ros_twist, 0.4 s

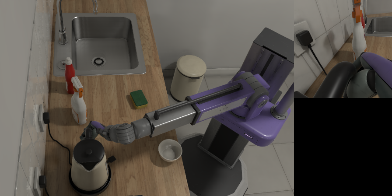R 720 -447 1027, 62 -38 -68, -60 -80 -10, 0, tips 15 44 119, 19 52 120, 5 48 121, -12 62 120, -29 62 108. Camera 1216 102 2245, -55 -30 -78, -60 79 11

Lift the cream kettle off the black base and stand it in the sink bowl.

twist: {linear: {x: 0.004, y: 0.003, z: 0.009}, angular: {x: 0.13, y: -0.14, z: -0.01}}
gripper: {position: 0.000}
thumb: {thumb_x: 0.000, thumb_y: 0.000, thumb_z: 0.000}
index: {index_x: 0.000, index_y: 0.000, index_z: 0.000}
middle: {middle_x: 0.000, middle_y: 0.000, middle_z: 0.000}
ring: {ring_x: 0.000, ring_y: 0.000, ring_z: 0.000}
little: {little_x: 0.003, little_y: -0.001, little_z: -0.001}
